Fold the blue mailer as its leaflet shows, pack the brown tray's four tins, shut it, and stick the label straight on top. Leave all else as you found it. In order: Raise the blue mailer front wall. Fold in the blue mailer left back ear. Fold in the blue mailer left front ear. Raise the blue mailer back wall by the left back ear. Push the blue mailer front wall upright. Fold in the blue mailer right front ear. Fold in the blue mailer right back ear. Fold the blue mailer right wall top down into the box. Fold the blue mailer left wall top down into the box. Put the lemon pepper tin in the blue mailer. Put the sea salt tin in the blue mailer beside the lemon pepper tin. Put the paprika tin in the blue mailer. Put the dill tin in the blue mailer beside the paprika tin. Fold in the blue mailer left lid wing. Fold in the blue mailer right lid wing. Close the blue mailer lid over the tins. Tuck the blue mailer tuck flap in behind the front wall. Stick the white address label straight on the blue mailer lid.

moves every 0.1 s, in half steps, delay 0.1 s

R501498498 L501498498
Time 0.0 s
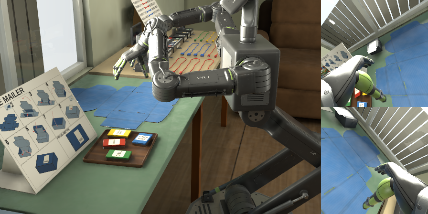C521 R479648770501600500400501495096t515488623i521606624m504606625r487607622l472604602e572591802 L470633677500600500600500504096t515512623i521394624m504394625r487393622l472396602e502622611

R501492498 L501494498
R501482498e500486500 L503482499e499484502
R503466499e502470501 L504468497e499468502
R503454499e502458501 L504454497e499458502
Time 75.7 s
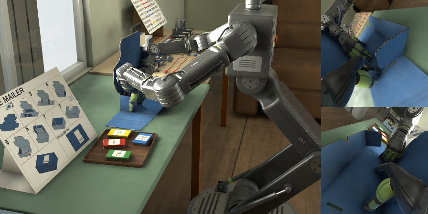C521 R482676727499600496468496405096t514486621i521606624m504605626r487607622l472604602e552629789 L468674692478597509461500408000t515459624i517447625m504448624r487448621l471450609e504623603

Rm498490502
hold
L494522495
Rt502506501m498490501 L494526495
Lt504472486i503516493l502501500
L495528496
Rm498490502
Rm498491502
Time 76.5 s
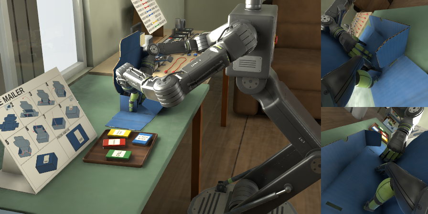C521 R482676727499600496468496405096t514486621i521606624m504606625r487607622l472604602e552629789 L467674692478597510461501408000t517459624i524447625m504448624r487448621l473450610e504624603

R497492501501502498500
R501456503502504496500t502506502
R511420501504506495500t501500501m500497501
R545402495516518490500t500497501m501506499
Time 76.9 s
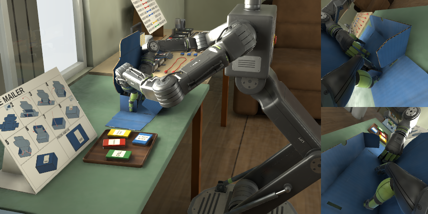C521 R483670727501600497467498406095t516492623i521606624m502597627r487607622l472604602e551628790 L467674692479597510462501408000t518459624i525448625m504448624r487449621l473450610e504624603

R575404487527530484500t499496500m502508498
R594414483535536483500 L502528492
R592428484535536483500m501503499
R555458491523524489500
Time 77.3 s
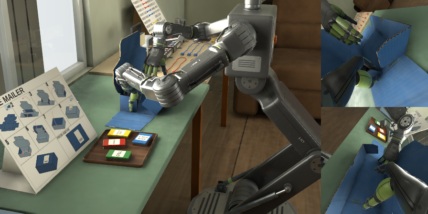C521 R500650726512598516449520417096t515488623i521606624m504605625r487607622l472604602e550617796 L467674692479597510462501408000t518459624i525447625m504448624r487449621l473450610e504624603

Rm500501500
R500498500
hold
hold
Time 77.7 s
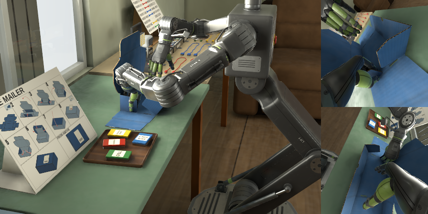C521 R504647725516596522443527422096t515488623i521606624m504606625r487607622l472604602e548613795 L467674692479597510462501408000t518459624i525447625m504448624r487449621l473450610e504624603

hold
R499500497
R497500496
hold
hold
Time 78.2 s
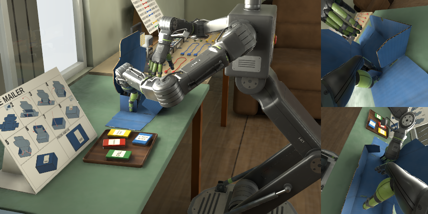C521 R504647725517596522444527422096t515488623i521606624m504606625r487607622l472604602e547613795 L467674692479597510462501408000t518459624i525447625m504448624r487449621l473450610e504624603

hold
Rm500498500
Ri498500500m500480499r500489501l500498501
Ri496500500m500456486r500458494l502476507
Ri495500499m501445462r502437467l506446496
Rm502460457r503450448l507439468
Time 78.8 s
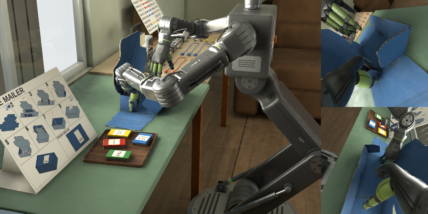C521 R504647725516596522444527422086t515487623i518605624m504571617r487576620l473588608e547613795 L467674692479597510462501408000t518459624i525447625m504448624r487449621l473450610e504624603

Rm502483469l505462455
Rl501489465
Rm500499494l500500486
Rm500500496r500501495l500501494
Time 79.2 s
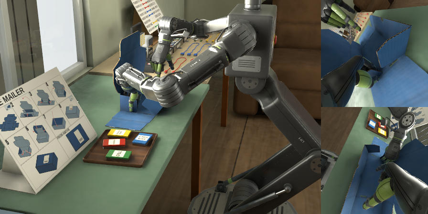C521 R504647725516596522444527422072t515487623i516606623m506543578r490539571l478538564e547613795 L467674692479597510462501408000t518459624i525447625m504448624r487449621l473450610e504624603

Ri505500501
Ri507517493
Ri507512495
Ri504507496
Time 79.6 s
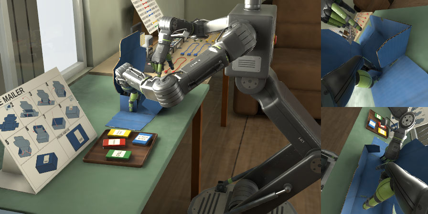C521 R504647725516596522444527422077t515487623i521615620m506543575r490540566l479538560e547613795 L467674692479597510462501408000t518459624i525447625m504448624r487449621l473450610e504624603

Ri503507495
Ri502510493
Ri501512491
Ri501512490
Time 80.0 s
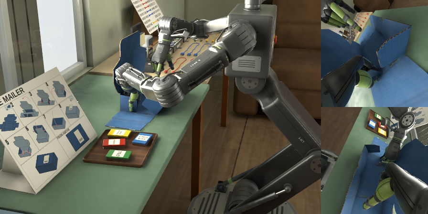C521 R504647725516596522444527422082t515487623i525625613m506543575r490540566l479538560e547613795 L467674692479597510462501408000t518459624i525447625m504448624r487449621l473450610e504624603

Ri501513489
Ri501513488
Ri501508492
hold
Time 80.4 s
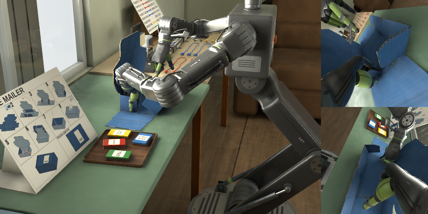C521 R504647725516596522444527422090t515487623i526642599m506543575r490540566l479538560e547613795 L467674692479597510462501408000t518459624i525447625m504448624r487449621l473450610e504624603

hold
R551500478510510489500
R600504457520518481500e473494474
R615514449526522479500e464498463
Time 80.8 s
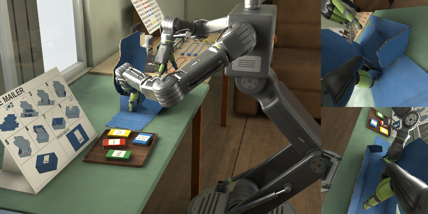C521 R511647722522594525442534426091t515487623i527643597m506543575r490540566l479538560e547613794 L467674692479597510462501408000t518459624i525448625m504448624r487449621l473450610e504623603

R600534457525522481500
R551574478515514487500
R500600500505504494500
R477560511 L502528492
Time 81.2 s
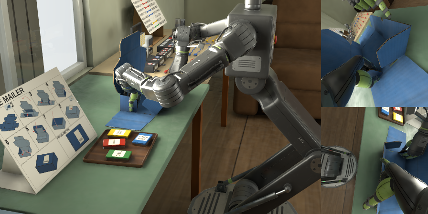C521 R528658716536587534438550439091t515487623i527643597m506543575r490540566l479538560e542616787 L467674692479597510462501408000t518459624i525447625m504448624r487449621l473450610e504624603

R470504512500500500500
R465476512i499500499
R464476514 L502528492497500501500
R463480513i498501498 L502528490499498511500
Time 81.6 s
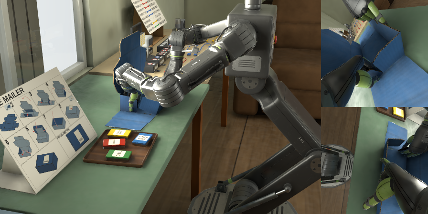C521 R521660718536587535438550439091t515487623i527643597m506543575r490540566l479538560e543618787 L467674692478597510462501408000t518459624i525447625m504448624r487449621l473450610e504623603

R464484514i498502498 L504530491501496521500
R476490509i498503498 L504530491503496526500
Ri498501500 L503532488505498527500
Ri496502499 L502532490505498527500
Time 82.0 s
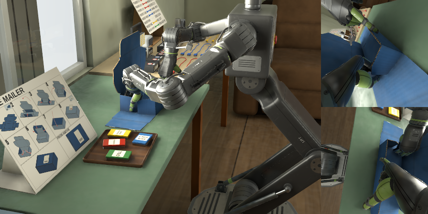C521 R516658720536586535439550439091t515487623i528643597m506543575r490540566l479538560e542615787 L468674692464592513464499407000t517460624i525448625m504448625r487448621l473450610e507624599

Ri495502498 L502534490502496528500
Ri494504494 L501534489502496528500i495513494r501502499
Ri493505493 L501534489503498526500
Ri493505493 L498532490501498516500
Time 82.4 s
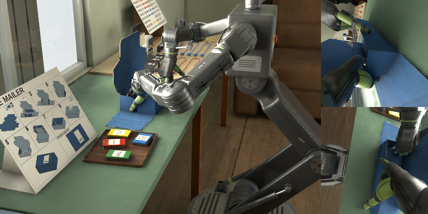C521 R516658720536586535439550439091t515487623i527644597m506543575r490540566l479538560e542615787 L468674692446582517466498406000t516461624i522449624m504448625r488449621l472450610e512626594

Ri495504493
Ri497504493
Ri499503494 L496528494496500500500
Ri501502498
